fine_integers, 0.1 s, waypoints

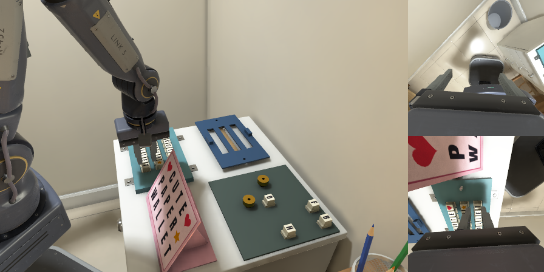R 331 -288 773, 12 12 -99, -73 68 0, 23. L 368 168 958, 0 0 -100, 0 -100 0, 110. Base. Camera -94 -667 1226, 72 37 -58, 46 -89 -1
33072,-28828,77273,-11922,27353,985,2288,36770,16786,95844,-31404,0,27,11000,0,0,0

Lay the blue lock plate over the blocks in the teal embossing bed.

40942,-32874,79783,-21293,22177,887,4188,36810,16744,95836,-31406,0,15,11000,-2,-1,-2
